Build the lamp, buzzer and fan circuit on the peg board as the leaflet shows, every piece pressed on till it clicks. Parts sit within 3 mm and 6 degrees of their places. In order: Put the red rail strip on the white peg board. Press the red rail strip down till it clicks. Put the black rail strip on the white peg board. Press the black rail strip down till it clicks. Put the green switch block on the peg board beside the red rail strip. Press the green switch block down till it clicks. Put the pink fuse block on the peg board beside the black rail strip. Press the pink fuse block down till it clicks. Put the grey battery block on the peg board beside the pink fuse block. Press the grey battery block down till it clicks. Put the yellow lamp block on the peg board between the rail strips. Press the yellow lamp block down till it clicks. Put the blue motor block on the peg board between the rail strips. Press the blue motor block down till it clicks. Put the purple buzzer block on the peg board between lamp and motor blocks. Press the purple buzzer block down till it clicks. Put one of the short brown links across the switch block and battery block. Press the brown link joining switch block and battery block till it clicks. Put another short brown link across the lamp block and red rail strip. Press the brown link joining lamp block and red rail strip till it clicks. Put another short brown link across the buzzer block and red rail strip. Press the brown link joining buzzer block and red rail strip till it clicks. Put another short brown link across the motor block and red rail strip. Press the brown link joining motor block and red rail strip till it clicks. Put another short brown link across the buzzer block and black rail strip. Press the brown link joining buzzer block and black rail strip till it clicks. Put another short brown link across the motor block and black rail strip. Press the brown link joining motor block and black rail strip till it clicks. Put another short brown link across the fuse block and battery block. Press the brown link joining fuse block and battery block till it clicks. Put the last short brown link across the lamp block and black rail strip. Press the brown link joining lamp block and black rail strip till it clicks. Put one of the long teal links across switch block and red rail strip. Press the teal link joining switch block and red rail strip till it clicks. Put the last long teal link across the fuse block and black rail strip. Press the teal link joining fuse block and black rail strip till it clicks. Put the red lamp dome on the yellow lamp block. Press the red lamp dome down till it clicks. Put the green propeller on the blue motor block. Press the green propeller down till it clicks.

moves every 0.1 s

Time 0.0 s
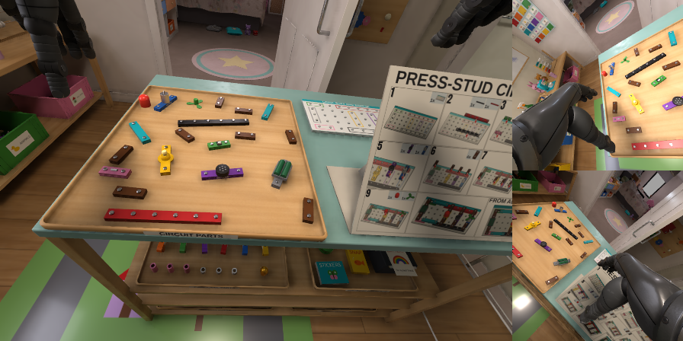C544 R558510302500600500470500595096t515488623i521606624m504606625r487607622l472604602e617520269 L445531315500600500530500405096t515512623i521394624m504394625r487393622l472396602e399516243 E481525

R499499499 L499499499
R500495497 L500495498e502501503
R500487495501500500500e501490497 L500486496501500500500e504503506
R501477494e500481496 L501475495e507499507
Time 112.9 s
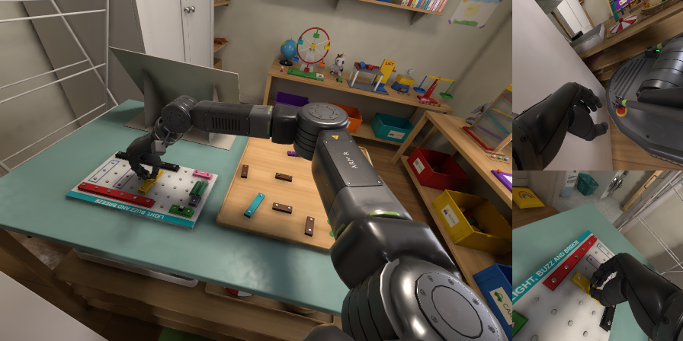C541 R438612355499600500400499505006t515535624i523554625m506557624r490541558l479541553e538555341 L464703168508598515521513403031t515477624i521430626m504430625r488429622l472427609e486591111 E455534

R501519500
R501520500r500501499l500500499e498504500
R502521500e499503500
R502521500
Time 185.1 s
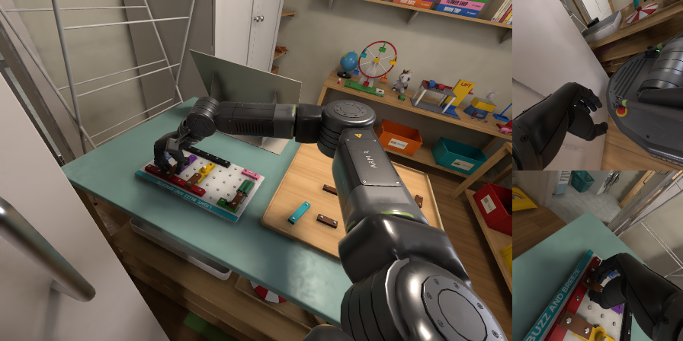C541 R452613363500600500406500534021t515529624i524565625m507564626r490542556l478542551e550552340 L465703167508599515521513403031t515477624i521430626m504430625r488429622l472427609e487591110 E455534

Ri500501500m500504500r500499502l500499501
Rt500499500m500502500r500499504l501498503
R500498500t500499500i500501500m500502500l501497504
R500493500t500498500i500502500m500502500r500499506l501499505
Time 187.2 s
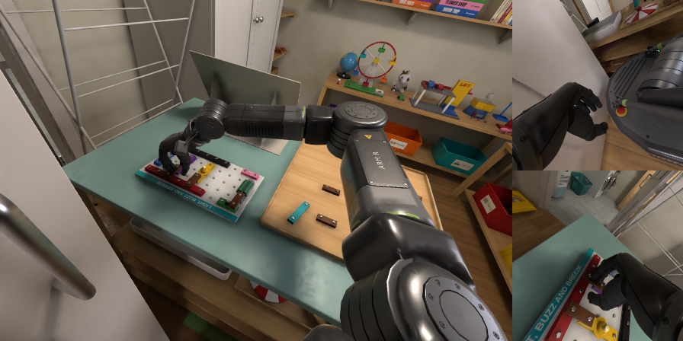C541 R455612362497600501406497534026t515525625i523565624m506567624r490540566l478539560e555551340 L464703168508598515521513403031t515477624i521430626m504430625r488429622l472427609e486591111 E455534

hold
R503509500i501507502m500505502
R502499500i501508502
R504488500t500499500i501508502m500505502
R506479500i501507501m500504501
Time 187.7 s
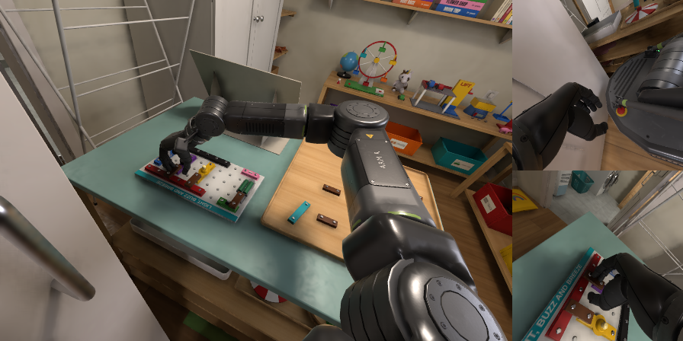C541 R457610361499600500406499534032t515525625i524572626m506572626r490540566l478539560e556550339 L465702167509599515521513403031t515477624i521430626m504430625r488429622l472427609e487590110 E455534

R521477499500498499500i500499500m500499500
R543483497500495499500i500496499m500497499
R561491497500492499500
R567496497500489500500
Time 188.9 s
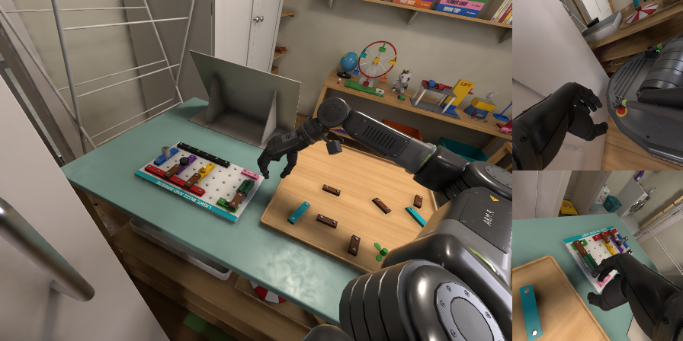C541 R529603358500600501400500498031t515524625i524570626m506570626r490540566l478539560e607559308 L464703167508599515521513403031t515477624i521430626m504430625r488429622l472427609e486591110 E455534

R569500497500489499500
R570500497500489499500
R568500497499490499500
R569500497499490499500e509506481
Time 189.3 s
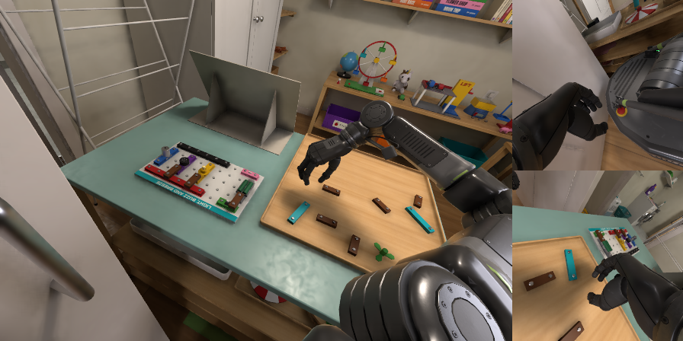C541 R558603357499600501401499483031t515524625i524570626m506570626r490540566l478539560e614562296 L464703167508599515521513403031t515477624i521430626m504430625r488429622l472427609e486591110 E455534

R569500497500490499500e506507486
R570499497500489499500
R570499497499488499500
R570499497499487499500e500482503
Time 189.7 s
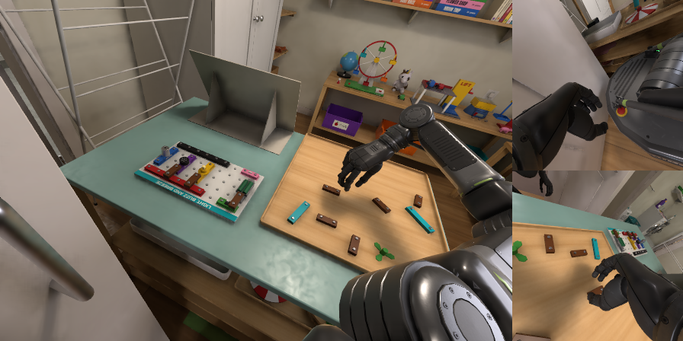C541 R587603355499600501405499468031t515524625i524570626m506570626r490540566l478539560e616563292 L464702167508599515521513403031t515477624i521430626m504430625r488429622l472427609e486591110 E455534

R565500497500488499500e499473506
R556501498500491498500e497471508
R542504499500495498500e496480510
R527508500
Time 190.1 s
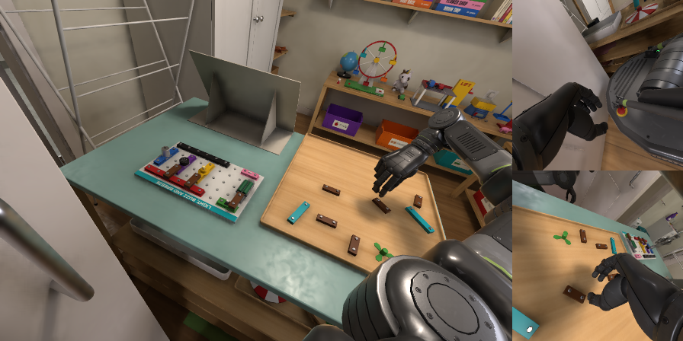C541 R609603354499600501410499457031t515524625i524570626m506570626r490540566l478539560e615554295 L464702167508599515521513403031t515477624i521430626m504430625r488429622l472427609e486591110 E455534

R513508500
R504503500
R500500500
hold
hold
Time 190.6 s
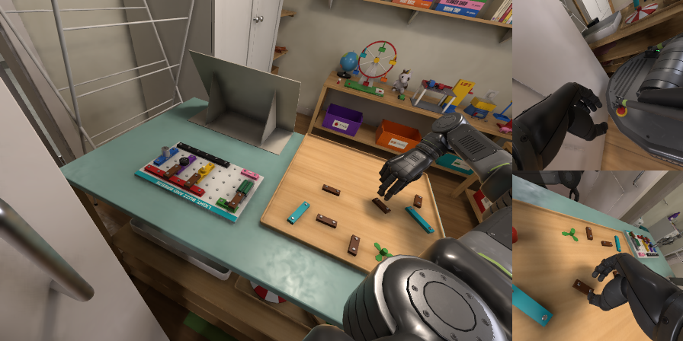C541 R614606354500600501410500456031t515524625i524570626m506570626r490540566l478539560e615554296 L464703167508599515521513403031t515477624i521430626m504430625r488429622l472427609e486591110 E455534

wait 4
R498499500
hold
hold
hold
R499504498
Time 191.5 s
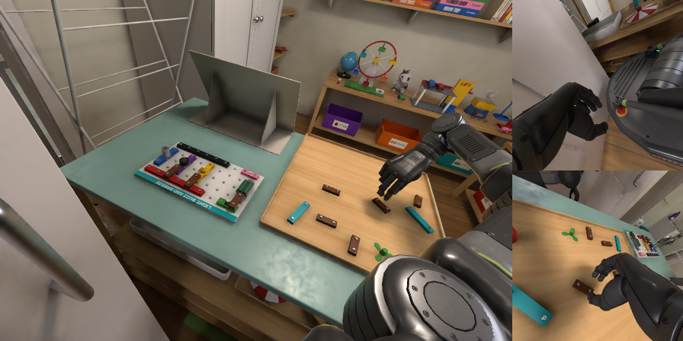C541 R614606354500600500410500456031t515524625i524570626m506570626r490540566l478539560e615554296 L464703167508599515521513403031t515477624i521430626m504430625r488429622l472427609e486591110 E455534

R499511497
R498518498
R498521499
R498518500
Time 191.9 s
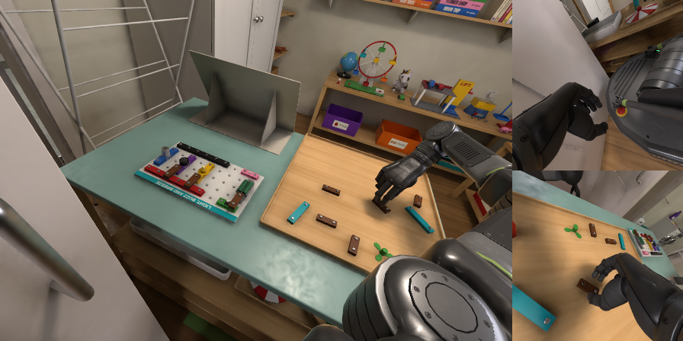C541 R614612353500600500410500456031t515524625i524570626m506570626r490540566l478539560e615555295 L464703167508599515521513403031t515477624i521430626m504430625r488429622l472427609e486591110 E455534

R499513500t500503500i500496500m500497500
R499507500t500505500i500494500m500494500
R499503500t500505500i500494500
Rt500505500i500494500m500494500
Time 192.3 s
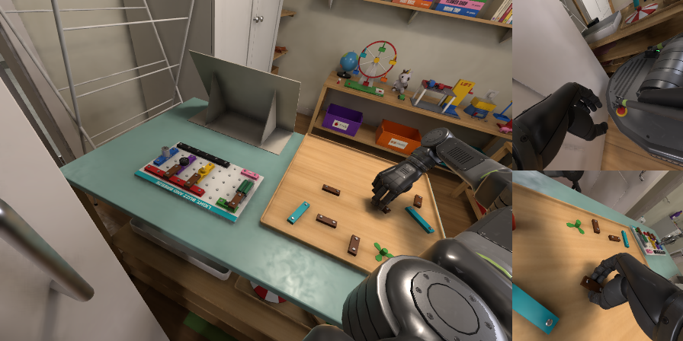C541 R614617353500600500410500456022t515528625i524565626m506565626r490540566l478539560e615556296 L464703167508599515521513403031t515477624i521430626m504430625r488429622l472427609e486591110 E455534

Rt500505500i500494500m500494500
Rt500505500i500494500m500494500
Rt500505499i499497499m500498499
Rt501513496i498495498m500496497r500501498l500500498
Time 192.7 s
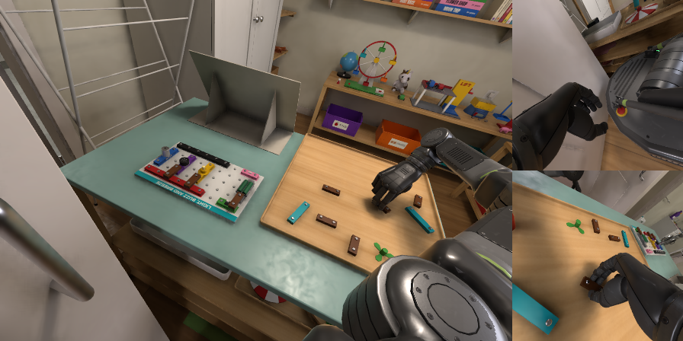C541 R614617353500600501410500456017t515529625i524561626m506561626r490540566l478539560e615556296 L464703167508599515521513403031t515477624i521430626m504430625r488429622l472427609e486591110 E455534

Rt502521492i498492496m500492495r500500497l501500497
Rt502521492i498490496m499491495
Rt502521493i498488496m499489496r500500497l501501497
Rt502520493r500500497
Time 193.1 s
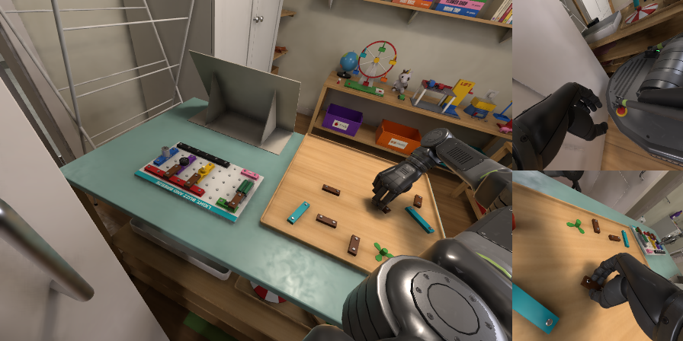C541 R614617353500600500410500456015t515532624i523561625m506561625r490540563l479540556e615556296 L464703167508599515521513403031t515477624i521430626m504430625r488429622l472427609e486591110 E455534

Rl500500498
Rr500500497l500500498
R499493500
R499482499r500501497l500501498
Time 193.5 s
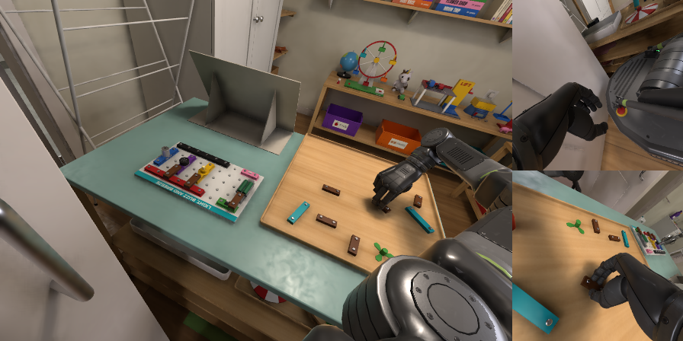C541 R614617353500600500410500456015t515531624i523561626m506561626r490540559l479540554e615556296 L464703167508599515521513403031t515477624i521430626m504430625r488429622l472427609e486591110 E455534

R488471500499500500500
R470463502499501500500
R452468505500504500500r500501499l500501498
R439482506500509500500
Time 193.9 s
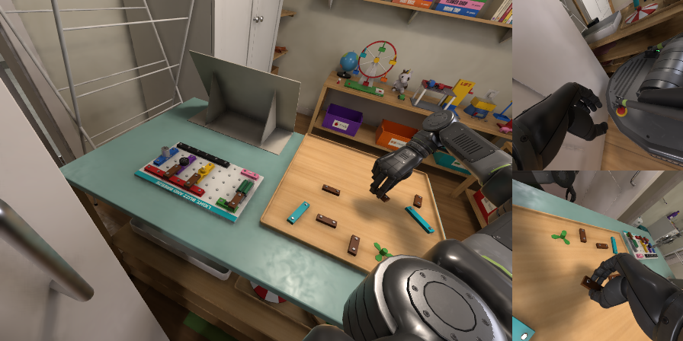C541 R606605354500600500410500457015t515531624i523561626m506561626r490541557l478541552e616553293 L464703167508599515521513403031t515477624i521430626m504430625r488429622l472427609e486591110 E455534

R432494507500512500500
R429498508500512501500r500501499
R428499508500511501500
R428500507500510501500
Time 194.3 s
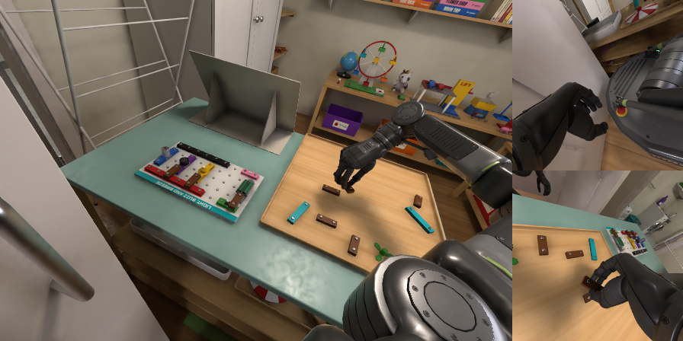C541 R576603357501600500404501473015t515531624i523561626m506561626r490542556l478542551e616553294 L464703167508599515521513403031t515477624i521430626m504430625r488429622l472427609e486591110 E455534

R428500507500510501500
R429499507500510501500
R429499508500510501500
R428500508500510500500
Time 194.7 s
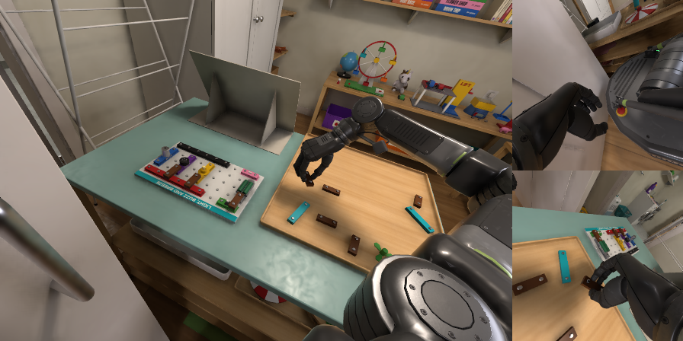C541 R547603360500600499401500487015t515531624i523561626m506561626r490542556l478542551e611553302 L464703167508599515521513403031t515477624i521430626m504430625r488429622l472427609e486591110 E455534

R429500508501510500500
R428500507501510501500
R429500507501510501500
R428500507500510501500
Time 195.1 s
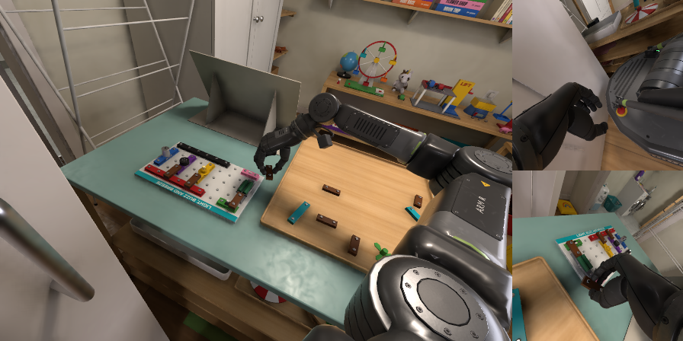C541 R518603362500600500400500501015t515531624i523561626m506561626r490542556l478542551e601554316 L464703167508599515521513403031t515477624i521430626m504430625r488429622l472427609e486591110 E455534

R429499508500510500500
R429500508500510500500
R429500508501510500500e451503532
R429500508501510500500t501520493i499489496r499501500e447500529
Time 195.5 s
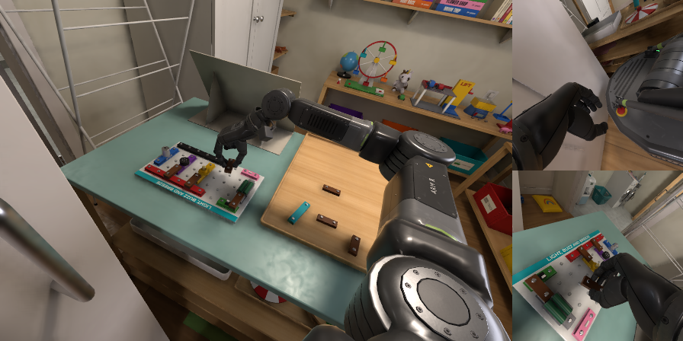C541 R493603365500600499401500513015t515531624i523561626m506561626r490542556l478542551e582557330 L464703167508599515521513403031t515477624i521430626m504430625r488429622l472427609e486591110 E455534

R429499508501510501500e445499525
R428500507501510500500
R430500508501511500500
R429500508501512500500
